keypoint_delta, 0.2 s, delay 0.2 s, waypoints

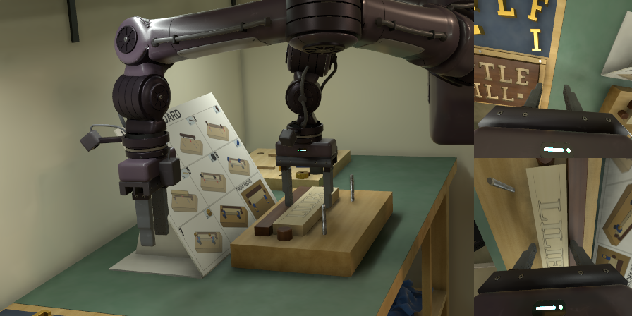R 112 437 1492, 0 100 0, -93 0 37, 68. L -148 368 1139, 0 100 0, 30 0 95, 42. Base. Camera 514, -1 22 97, 100 6 0

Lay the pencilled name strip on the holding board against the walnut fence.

R499493501504499497496500501 L500500500499500499499500499 B500500500
